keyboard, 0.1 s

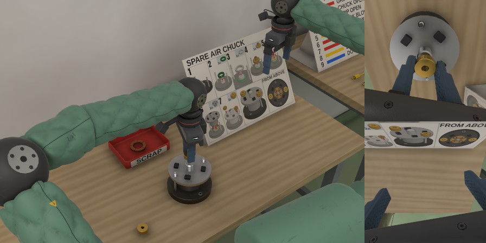R 304 741 1201, 0 100 0, 67 0 75, 110. L 14 846 883, 0 100 0, -28 0 96, 29. Camera 986, 0 64 77, 100 1 0

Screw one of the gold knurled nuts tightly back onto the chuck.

L> d12 f4 w8 q2 x10
